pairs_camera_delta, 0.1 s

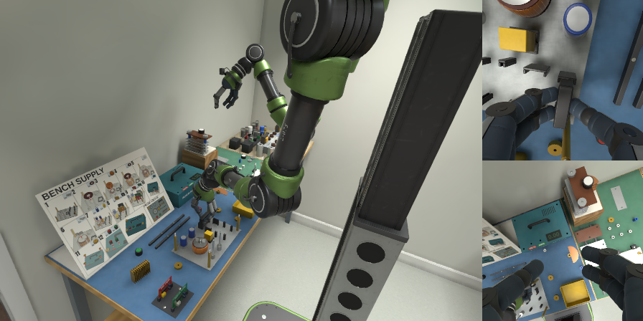R -81 -238 1126, -40 70 59, 65 -24 73, 42, tips 0 -30 145, 12 29 147, -12 29 146. L -148 224 1067, -3 89 45, -92 -21 35, 10, tips 0 14 145, 12 -12 146, -12 -13 146. Base. Camera 1556, 9 -88 -46

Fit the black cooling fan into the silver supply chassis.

R: position x=+0 y=+0 z=+0 grip=-1 thumb thumb_x=+0 thumb_y=+0 thumb_z=+0 index index_x=+0 index_y=+0 index_z=+0 middle middle_x=+0 middle_y=+0 middle_z=+0 | L: position x=+0 y=+1 z=+0 grip=-10 thumb thumb_x=+0 thumb_y=-12 thumb_z=-4 index index_x=+0 index_y=+11 index_z=-5 middle middle_x=+0 middle_y=+10 middle_z=-4 | base forward=+0 left=+0 turn_left=+0.0
